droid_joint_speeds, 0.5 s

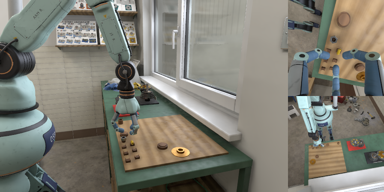R joints 10 30 125 5 18 -2, 370 -68 69, 0 0 -100, 98 -22 0, 36, tips 0 -26 133, 23 13 132, -23 13 132. Torso joints 280. Base. Camera 257 -753 403, 25 93 -26, 97 -26 -2

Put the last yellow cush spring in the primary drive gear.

[0.01, 0.11, -0.03, 0.04, -0.08, -0.17, 0.75, 0.000, 0.000, 0.000, 0.000, 0.000, 0.000, 0.000, 0.000, 0.000, 0.000, 0.000, 0.000, 0.000]
